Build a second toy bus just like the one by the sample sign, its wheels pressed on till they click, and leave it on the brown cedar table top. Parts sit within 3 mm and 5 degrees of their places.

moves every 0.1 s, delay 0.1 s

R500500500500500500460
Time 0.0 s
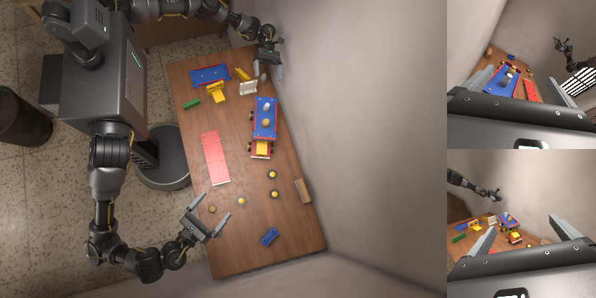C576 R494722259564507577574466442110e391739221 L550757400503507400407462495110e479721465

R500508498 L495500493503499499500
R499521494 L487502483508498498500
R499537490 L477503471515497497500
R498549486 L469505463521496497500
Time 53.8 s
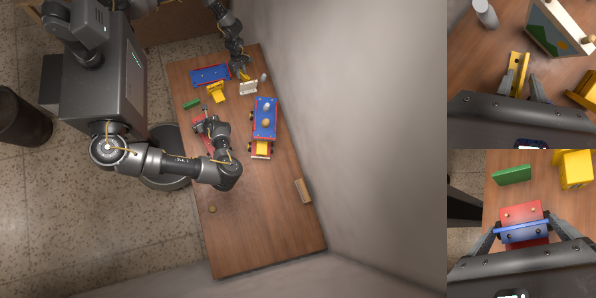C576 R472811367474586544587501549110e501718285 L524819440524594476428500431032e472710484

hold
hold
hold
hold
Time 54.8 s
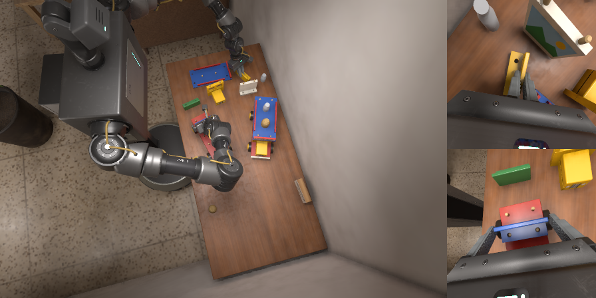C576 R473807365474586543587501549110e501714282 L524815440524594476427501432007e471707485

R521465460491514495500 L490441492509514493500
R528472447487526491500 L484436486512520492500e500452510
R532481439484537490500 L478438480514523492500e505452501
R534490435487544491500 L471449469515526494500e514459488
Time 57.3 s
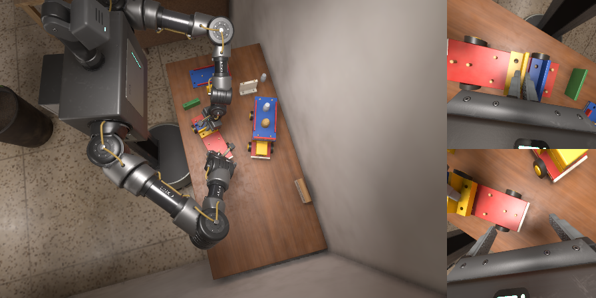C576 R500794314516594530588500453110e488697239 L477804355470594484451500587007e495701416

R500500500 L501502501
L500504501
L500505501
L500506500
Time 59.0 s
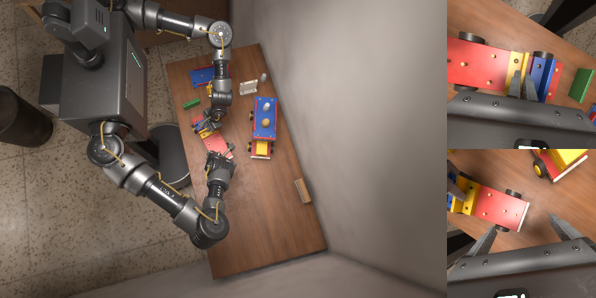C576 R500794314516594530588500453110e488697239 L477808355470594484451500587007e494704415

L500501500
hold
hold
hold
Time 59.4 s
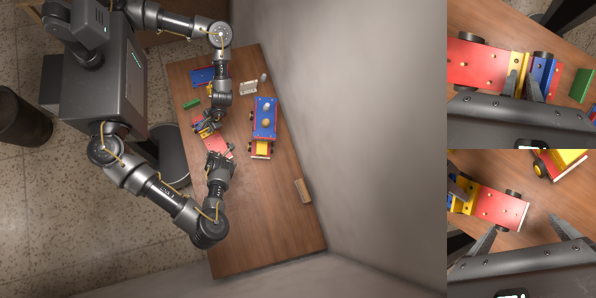C576 R500794314516594530588500453110e488697239 L477808355470594484451499587022e494704415

L501495501
L505484503
L512471508501497498500
L521460518503490492500
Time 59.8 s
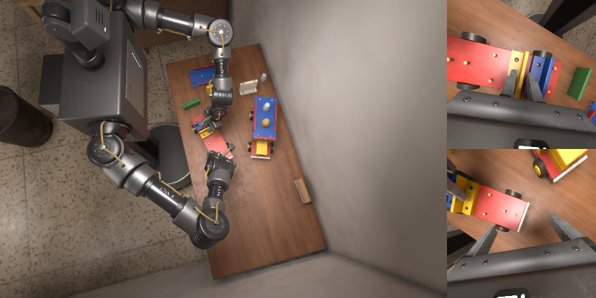C576 R500794314516594530588500453110e488697239 L479803356471594484450500587022e495700417

R497500505499499499500 L530458530505482487540
R491500516498497498500 L538463543506475483540
R484500532496494496500 L542472552505470482540
R476500547493490494500 L543481557502468482540
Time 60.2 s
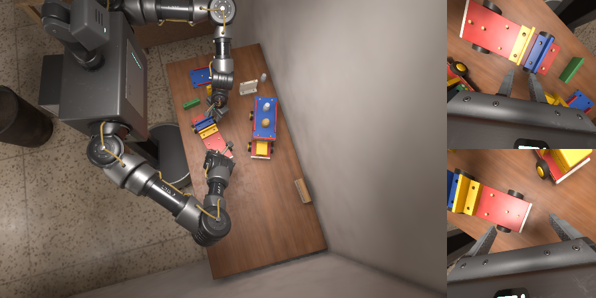C576 R497794319517594529590497456110e492698245 L492789370495599486427506568045e496686432

R471500557492486493500e540503588 L543487558498467485540
R467500564491482494500e537502607 L543491560495466489540
R466500565491479496500e526500612 L542494559492467494537
R465500565493477498500e512499605 L540497558490469499500
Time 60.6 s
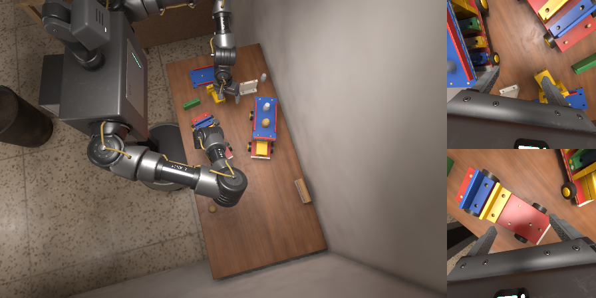C576 R485795342519596522597486478110e505699282 L509785393517597484407522530102e492683456

R464500564495476501500 L539499556488471504500
R463500565497474504500 L539501556487472509500
R462502565500474506500 L536506554487476512500
R462504566503474508500 L533515550488479514500
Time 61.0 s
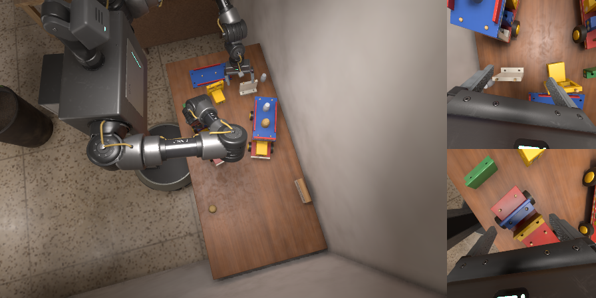C576 R471795367509597522599489512110e504700312 L523785415516595474401514491110e482687475

R463510563506475510500 L527523539490484512500
R468522556507478510500 L518527520494491508500
R474532544507483509500e486534517 L509524505
R483534528505489506500 L503514497
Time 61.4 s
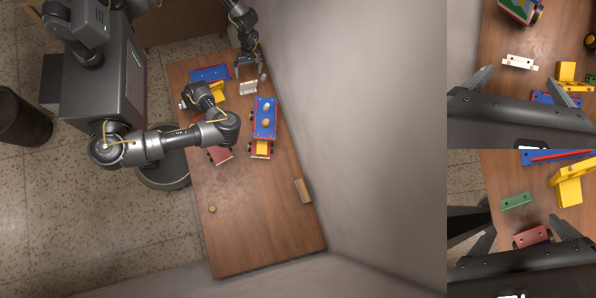C576 R458802389489595529592499540110e499711324 L531795425508594467403500476110e481695476

R492527514 L500504498
R497515505
hold
hold
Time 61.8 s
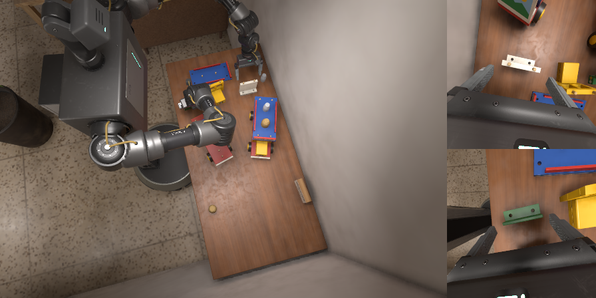C576 R455809393485594530590500544110e496716325 L531796425509594467403500476110e481696476

hold
hold
hold
R499509502500499500500
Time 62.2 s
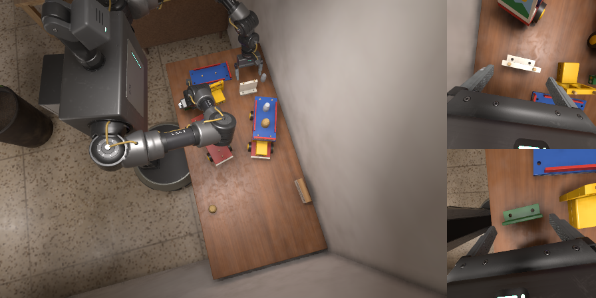C576 R456809393485594530590500543110e497717325 L531796425509594467403500476110e481696476

R498518506
R496526508501499500500e488525502
R496527509e486531499
R496523507e487527499
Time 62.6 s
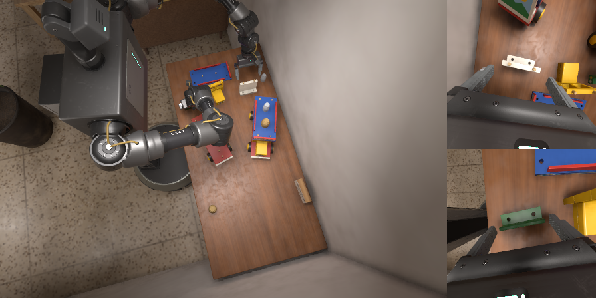C576 R454818396485594531590500544110e493724326 L531796425509594467403501476110e481696476

R497516505500500500500
R499508503
L500500500
hold
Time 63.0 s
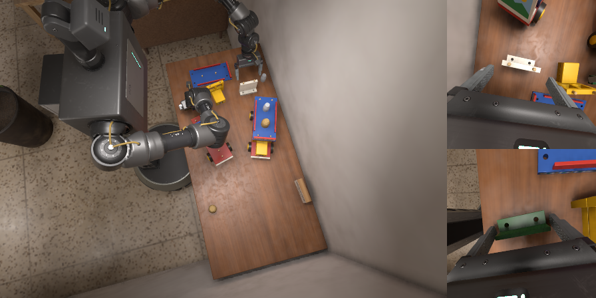C576 R454822397485594531590500545110e490729326 L531796425509594467403501476110e481696476

R500500500500500500460
R500500499500500500460
R499500500500500500460
hold
R499500500500500500460
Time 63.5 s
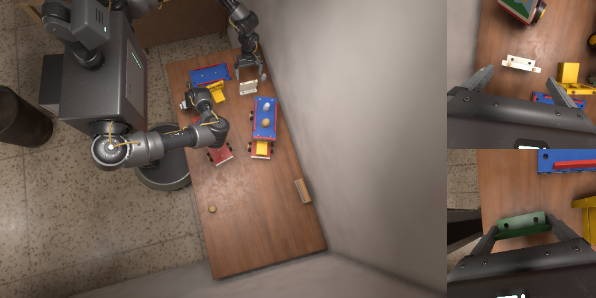C576 R454822397485594531590500544096e490729327 L531796425509594467403500476110e481696476

R500500500500500500490
R500500500500500500490
R500500500500500500490
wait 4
R502487498500502500500
R504473494499506500500
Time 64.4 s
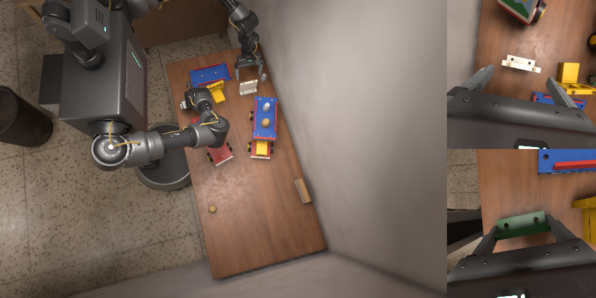C576 R454821397485594531590500544095e491728326 L531796425509594467403500476110e481696476

R509458487498521501500
R512452480496536503500
R516450476496547504500
R516454476496550504500
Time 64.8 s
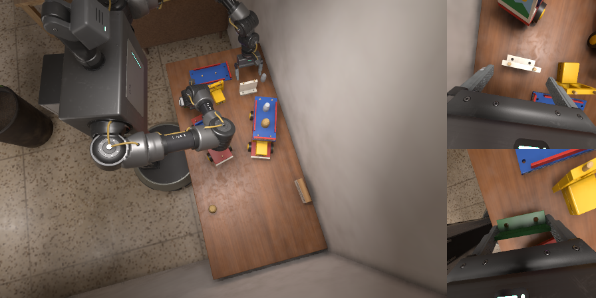C576 R458804390495595531600504505095e497720320 L531796425509594467403500476110e481696476

R516459476496551505500e510472501
R517464474496552505500e511461507
R519470471497552505500e511450510
R519475468497553505500e509442513
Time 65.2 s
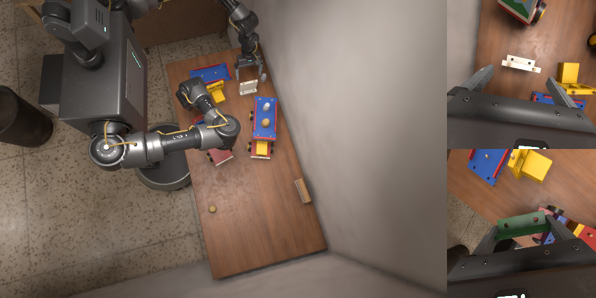C576 R465790381508596527581509441096e501707321 L531796425509594467403500476110e481696476

R520481465496553505500e506444512
R520486463496553505500e504457505
R521493461496553504500e501464502
R522497459495553502500e501473500
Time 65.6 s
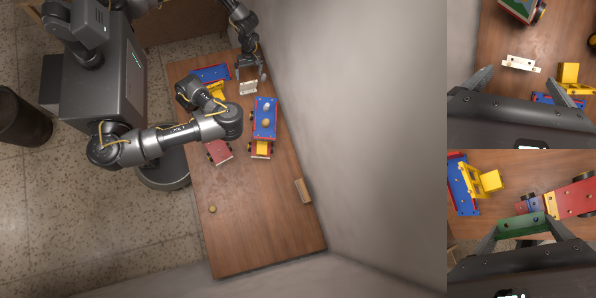C576 R472784367517598514523510403096e503689323 L531796425509594467403500476110e481696476

R523501458494552501500e501480497
R522506457493552499500e501487498 Le502499499
R521513458492552497500e499493504
R519523461491551495500e499507506
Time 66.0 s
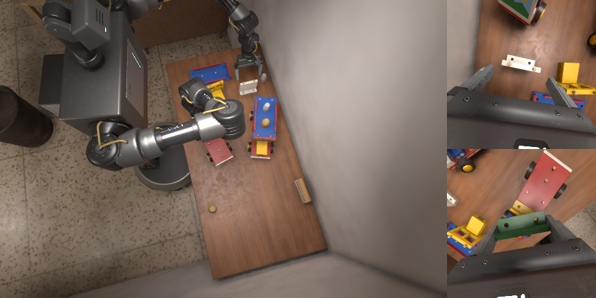C576 R481786351520598492456502410096e503683323 L531796424509594467403500476110e481695475

R514537469490548493500
R509546478490544492500
R504544488492529493500
R501535495496514496500
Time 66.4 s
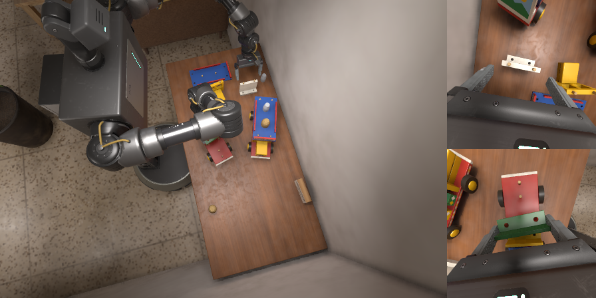C576 R486803342518593469414499449095e501697327 L531796425509594467403500476110e481695475

R500519499
R499508500
hold
R499500500500500500500
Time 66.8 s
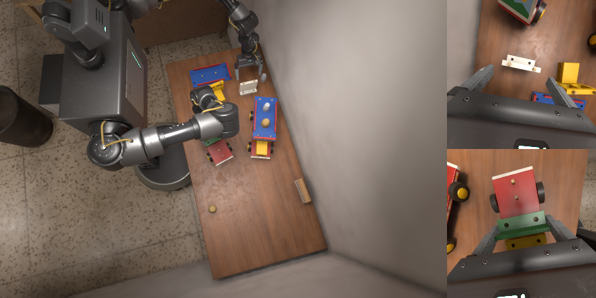C576 R485807341518593468413500450095e500701328 L531796424509594467403501476110e481695475

hold
hold
hold
R501500501
R501501501501499501500
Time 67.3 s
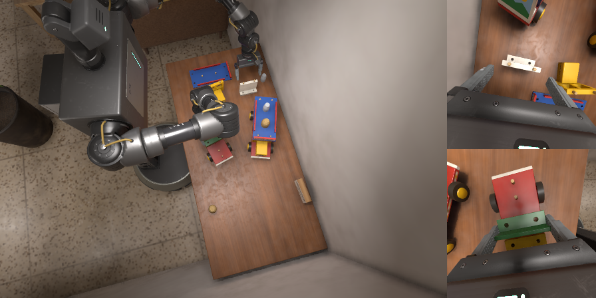C576 R485807342518593468413500451095e500701328 L531796425509594467403500476110e481695475

R501503501
R500504500
R500505500
R500505500
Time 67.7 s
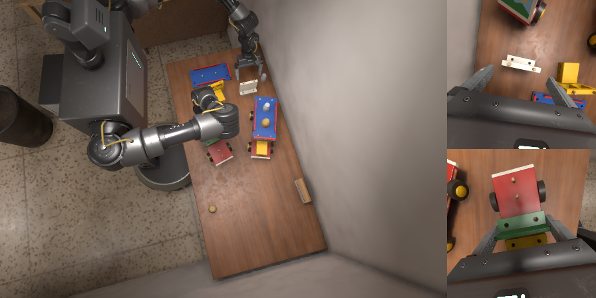C576 R486808342517594469413499450095e500702328 L531796425509594467403500476110e481695475

R500506500
R500506500
R500506500
R500505500
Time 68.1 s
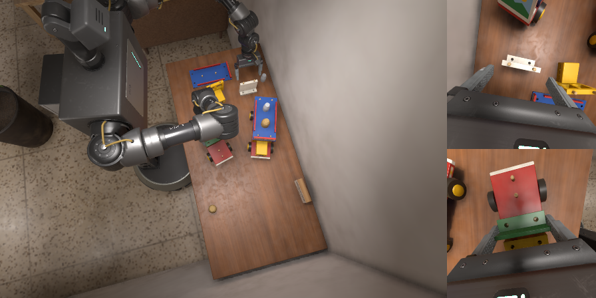C576 R486810342517594469413499450095e499704328 L531796425509594467403501476110e481695475

R500504499
hold
hold
R500501500499500500515 L501510497500499500500
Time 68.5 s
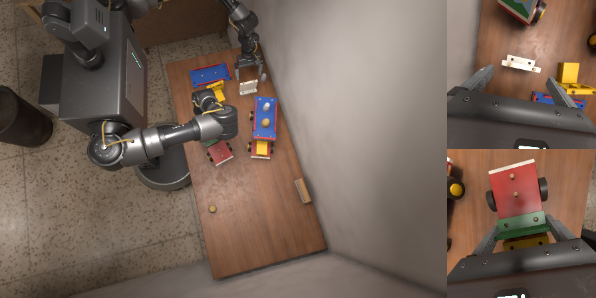C576 R486811342518594469414500450095e499705328 L531796425509594467403501476110e481695475

R500500500 L502520493
L503530489
L504532488
L502528490
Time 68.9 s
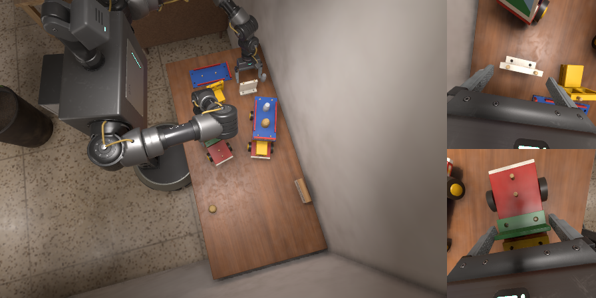C576 R486811342518593469413500450110e499705328 L532804422509594467403500475110e483702470

L501520492
L501510496
R499500500
hold
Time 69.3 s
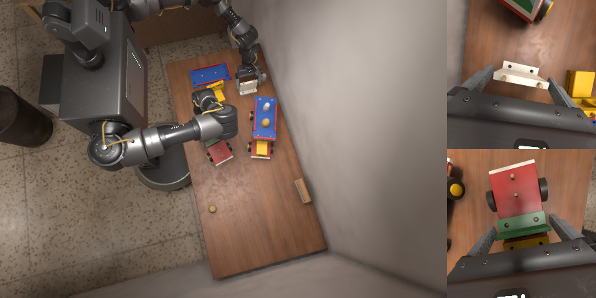C576 R486811342518593469414499450110e499705328 L533811419509594467403500475110e484706467

L500500500500500500460
L500500500500500500460
L500500500500500500460
L500500500500500500460
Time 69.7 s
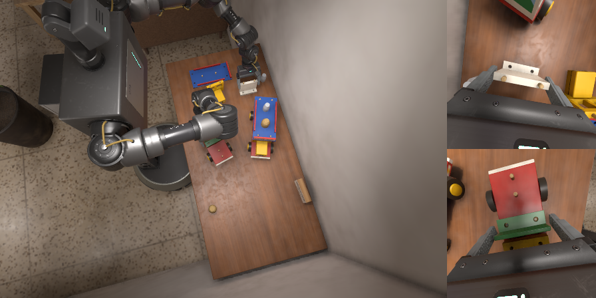C576 R486811342518593469414499450110e499705328 L533811419509594467403500475096e484706467

L500500500500500500490
L500500500500500500490
L500500500500500500490
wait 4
R498487504
R496474508501499501500e502478506 L499498499
R496463510502488504500 L496487497500499500500
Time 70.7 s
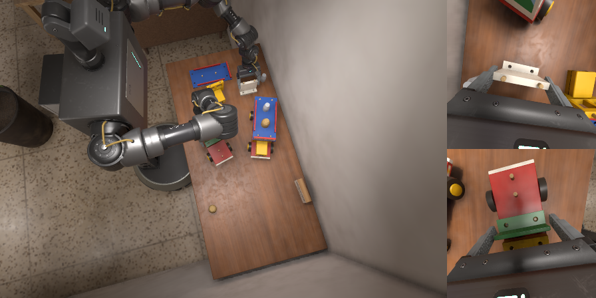C576 R485808343518593469413499450110e499702329 L533811419509594467403500475095e484706467

R498461509503476508466 L491473494501498499500
R500465507504463510500 L479460487505496496500
R501471505505455511500 L466454478509493494500
R501477503506451511500 L457454471511491493500
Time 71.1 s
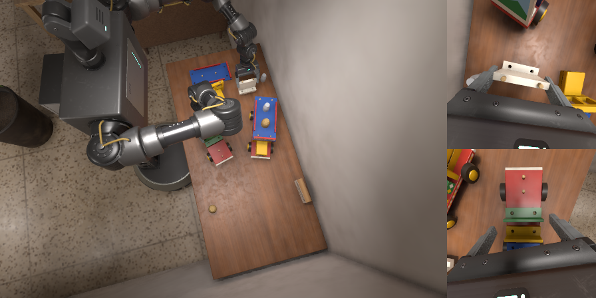C576 R485795346517596479437494423099e503688324 L527800416513595471404505471095e483697473

R501479502506450510500e509473466 L452459468510490493500e510471487
R502480502506450507500 L447469464508491494500
R503480503506448505500 L443477462505491496500
R503480503506448504500 L440486460501493499500
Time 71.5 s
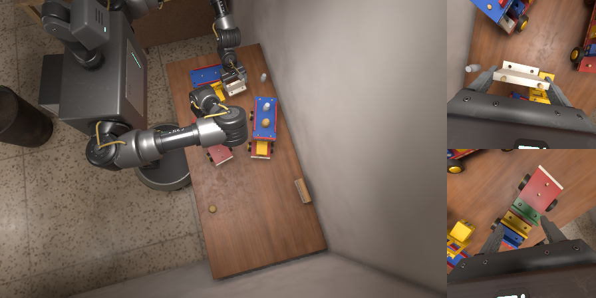C576 R485786347514599497499497400076e506679311 L509786404525596485410517460095e487688465

R504481502506449502500 L438493458497494501500
R505481501507449500500e501486456 L436500456493495504500e515507450
R506481501508448499500e499488455 L436504456491496506500e512516452
R509484501509449497500e497492452 L440512459490498507500e507528462
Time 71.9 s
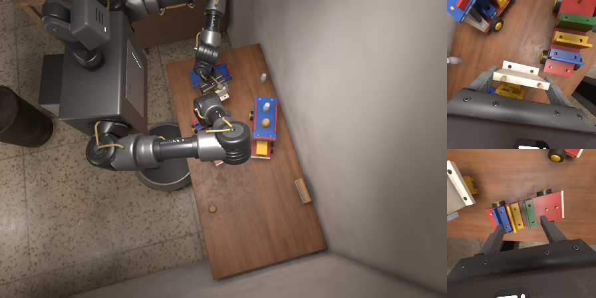C576 R487778348507599515569506428076e507673294 L482783385524595481413512452095e494691447

R512489501509449495500 L447521464489499508500e499541477
R515499500509451494500 L464528476492500506500
R515509500509454493500 L482529488
R510515500508463494500 L495520497
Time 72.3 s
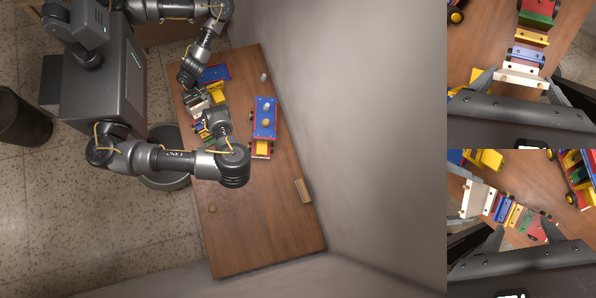C576 R492776348501596527597506478076e505675279 L468791375517594472413501451095e493706441

R505515500507472495500 L499509500499500500500
R501509500504485497500
R500504500502494498500
hold
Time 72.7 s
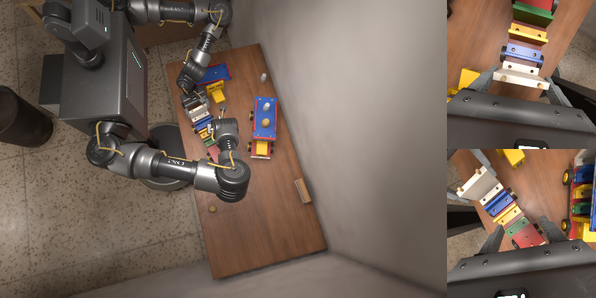C576 R494781348496594534599500510076e505681274 L467795375517594471413500451095e492709443

hold
hold
L501501500
L501503499
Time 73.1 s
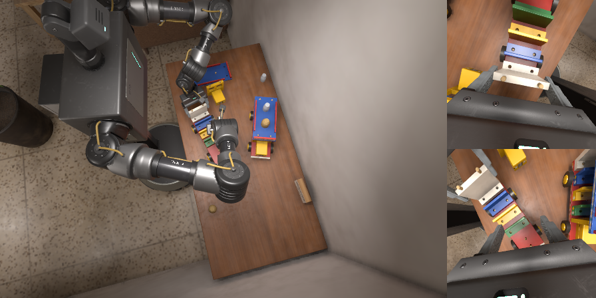C576 R494781348497594534599500510076e505681273 L467795375517594471413500451095e492709443

L500505499
L500506500
L500506501
L500506501
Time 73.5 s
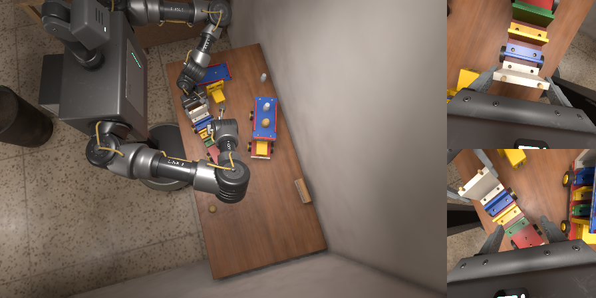C576 R494781348497594534599500510076e505681273 L467797375517594471413500451095e491711444

L499506500
L499506500
L500505500
L500503500
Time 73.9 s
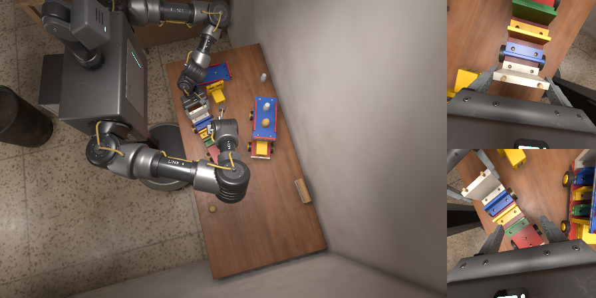C576 R494781348497594534599500510076e505681273 L467799375517594471413500451095e490714445

L500502500
hold
hold
L500500500500500500500
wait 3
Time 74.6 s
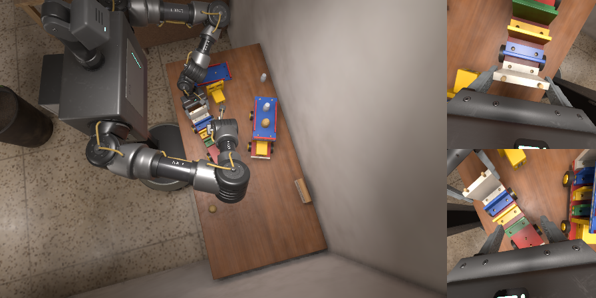C576 R494781348497594534599500510076e505681274 L467800375517594471413501451095e490714444

L500500500500500500515
L500501500
hold
hold
hold
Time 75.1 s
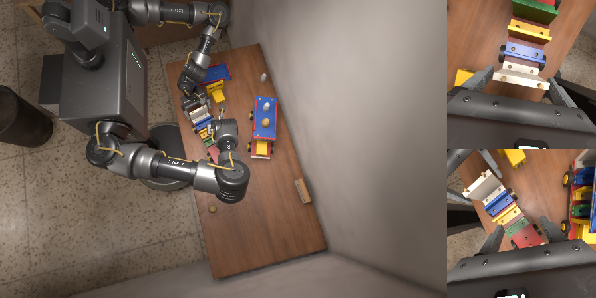C576 R494781348497594534599500510076e505681273 L467800375517594471413500451110e490714445

hold
L499499501
L498489504
L496476508
L497458514
L499446521500500501460
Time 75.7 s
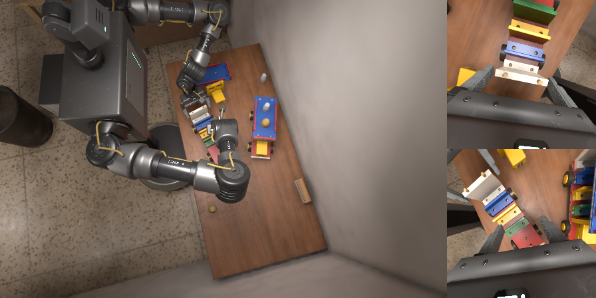C576 R494781348497594534599500510076e505681273 L466794377517594470413500451110e492706444

R501500511499499498500 L508450536502500500460
R503502526498498495500 L518465553504499499460e488452556
R505506546496495492500 L526482567507498498460
R507510561495492491500 L529493573508497498460
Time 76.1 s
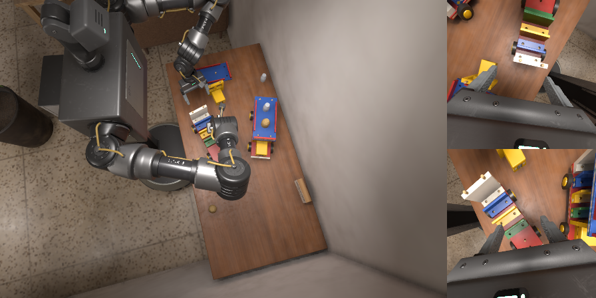C576 R494781353500594533599496512076e507681284 L470777391518595474413503450083e489688462

R506513570496488494500 L529498574510497498460
R504514571498486499500e497511571 L529499573511497497465
R502515568501485505500 L529499570512497497500
R501516564503484509500 L529500570513497496500
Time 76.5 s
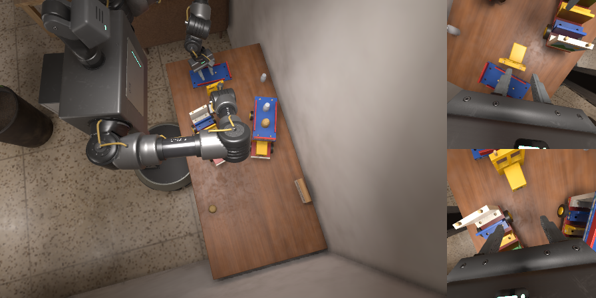C576 R496786380500596529596492528076e506686312 L481776420522597487416512448027e474683486

R499520549504488509500 L529500571513497496500e465492536
R498523531503494506500 L529500572512497497500e467492531
R498519513 L529499571511497497500e467493528
R499510504 L527499567509497497500e469497525
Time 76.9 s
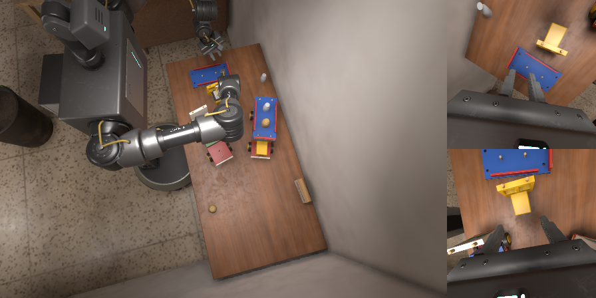C576 R496795397486594531591501541076e502695324 L492776448526596503418524447026e460681499

L522498555507498498500
L516499541505499498500
L510499523
L504500510
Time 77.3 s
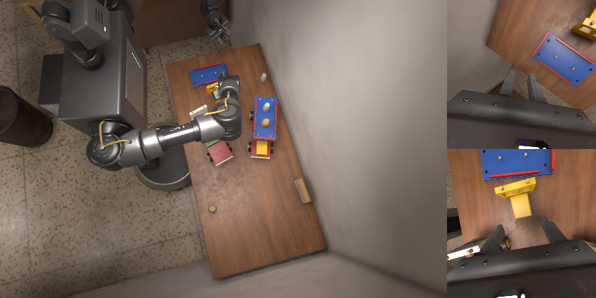C576 R495796398486594531591500540076e502695324 L500776467528595512420530448026e452681505

L501500502501499500500
hold
hold
hold
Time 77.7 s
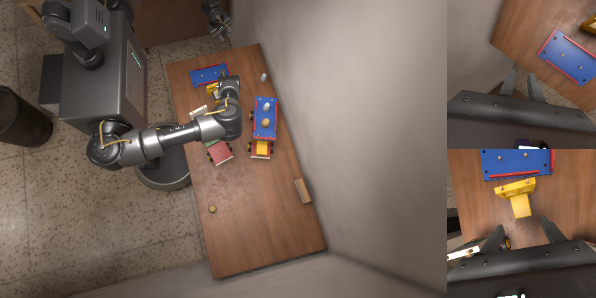C576 R496796398486594531592500540076e502695324 L501776469528595513421531448026e452680505

R499511504
R497524509500499500500
R494537513e488535516
R494542515e484545515
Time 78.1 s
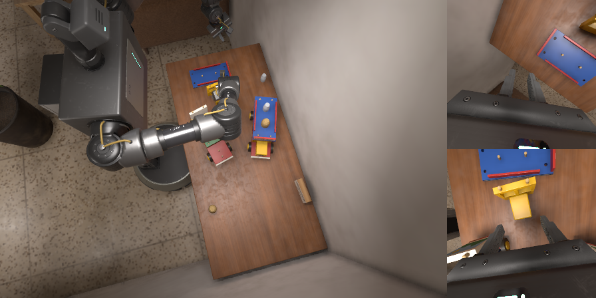C576 R495802400486594531591500541076e500702328 L500776469528595513421531448026e452680505

R493544515e481548515
R493543514e479542517
R494534511e481533514
R496524508500500499460e485524510
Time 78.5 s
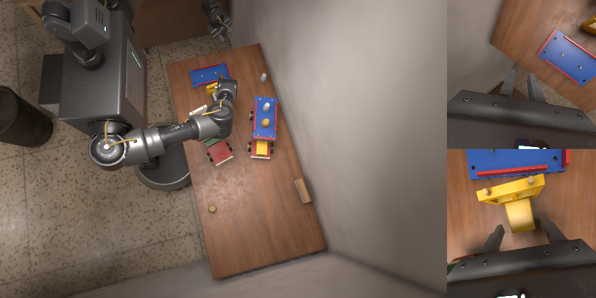C576 R492818405485594531591501541076e492718334 L501776469528595513421531448026e452680505

R498513504500500499460e491515504
R499506502500500500460e495508502
Re499501500 L500499499
R500500499500500500460
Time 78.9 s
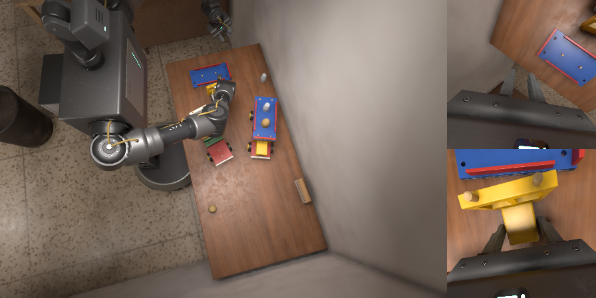C576 R492823407486594531591500541056e490722335 L501776469528595513421531448026e452680505

R500500499500500500490
R500500500500500500490
R500500500500500500490
hold
hold
